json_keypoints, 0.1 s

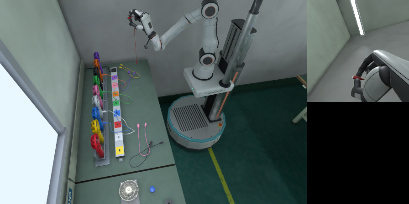R 587 -280 522, 74 -66 11, -15 0 99, 0, tips 26 53 153, 27 80 156, 9 64 89, -14 61 79, -31 59 72. Base. Camera 730 1027 1137, -15 -62 -77, -97 24 -1
{"arm": {"points": [498.0, -201.1, 508.2, 588.9, -280.0, 512.1, 585.9, -280.0, 531.9], "thumb": [25.7, 52.8, 153.5], "index": [26.8, 80.3, 156.1], "middle": [9.3, 64.2, 88.9], "ring": [-14.2, 60.6, 79.3], "little": [-31.1, 59.3, 72.4]}, "base": [0.0, 0.0, 0.000]}

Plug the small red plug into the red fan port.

{"arm": {"points": [500.2, -204.4, 549.9, 588.1, -286.4, 555.5, 584.4, -286.6, 575.2], "thumb": [26.4, 65.3, 147.4], "index": [28.7, 67.4, 149.3], "middle": [9.3, 63.6, 89.2], "ring": [-14.6, 60.3, 79.1], "little": [-30.3, 58.9, 73.0]}, "base": [0.0, 0.1, 0.000]}
